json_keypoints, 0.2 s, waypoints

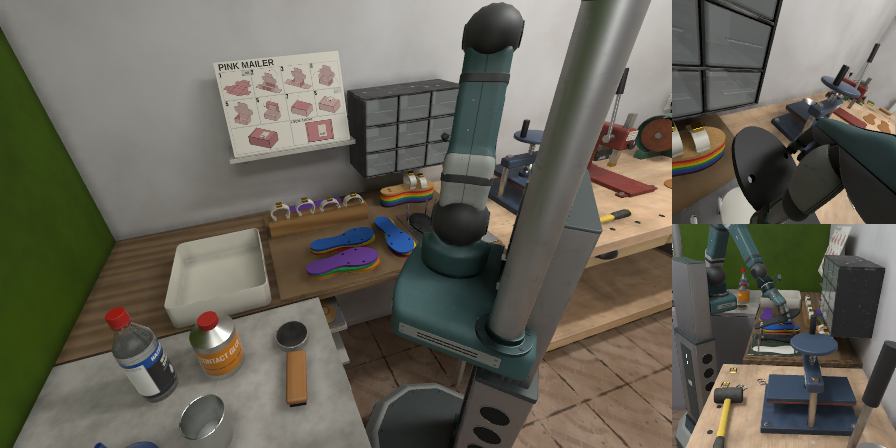R 135 -486 1096, 34 -13 -93, -35 -94 0, 55, tips 15 -1 125, 15 93 127, 6 45 63. Base. Camera -7 611 1581, 44 -72 -54, -87 -48 -6
{"arm": {"points": [94.2, -471.4, 1208.2, 147.8, -451.4, 1096.2, 121.8, -521.6, 1096.3], "thumb": [15.0, -0.7, 125.2], "index": [15.1, 93.4, 126.5], "middle": [6.3, 44.9, 62.7]}, "base": [0.0, 0.0, 0.000]}

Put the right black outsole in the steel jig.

{"arm": {"points": [94.4, -471.4, 1208.4, 145.4, -458.2, 1096.5, 124.5, -514.6, 1096.5], "thumb": [15.7, 23.2, 125.5], "index": [16.0, 70.9, 127.7]}}
